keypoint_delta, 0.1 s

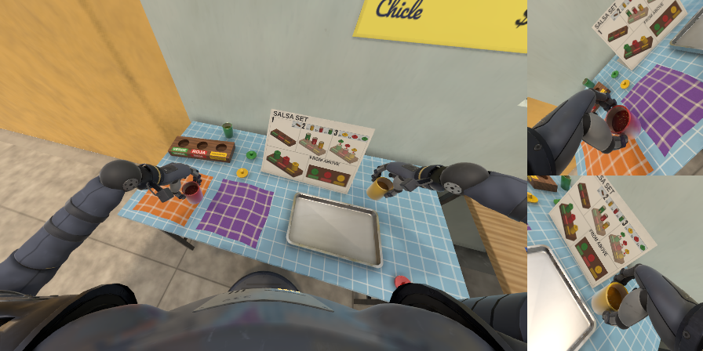R 407 517 317, -1 100 0, -18 0 98, 49, tips 15 13 124, 24 77 125, 6 77 125, -10 43 56, -22 42 51. L -252 517 306, 0 100 0, -50 0 -87, 47, tips 15 -15 124, 24 -79 125, 6 -75 125, -10 -42 56, -22 -42 51. Base. Head 0 55. Camera 719, 0 82 57, 100 0 0

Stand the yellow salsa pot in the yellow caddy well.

R499499500498500514503500484t501518497i499490498m500491498r500500500l500500500 L500499500507501512492501487t502482497i499511499m500505499r500500500l501501501 B500500566
